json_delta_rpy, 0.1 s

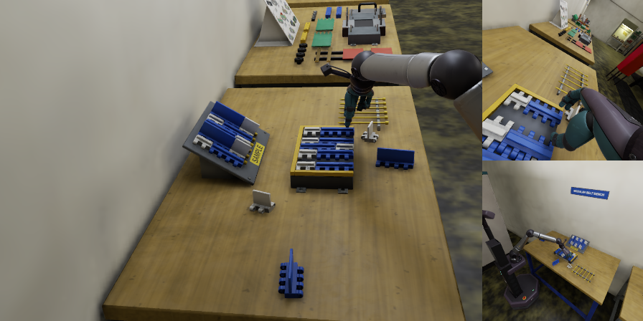R 493 -538 103, 17 -4 -98, -4 -100 3, 55, tips 15 14 124, 24 83 126, 6 85 125, -10 40 66, -21 39 60. Base. Camera 471 1023 766, 20 -87 -45, -98 -18 -8

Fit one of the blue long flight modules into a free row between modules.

{"arm": {"position": {"x": -8.7, "y": 7.1, "z": -0.3}, "rotation": {"roll": 0.1, "pitch": 0.6, "yaw": -0.5}, "grip": 0.37, "thumb": {"thumb_x": 0.0, "thumb_y": 2.4, "thumb_z": 0.1}, "index": {"index_x": 0.0, "index_y": -5.0, "index_z": 0.0}, "middle": {"middle_x": 0.0, "middle_y": -4.1, "middle_z": 0.0}}}
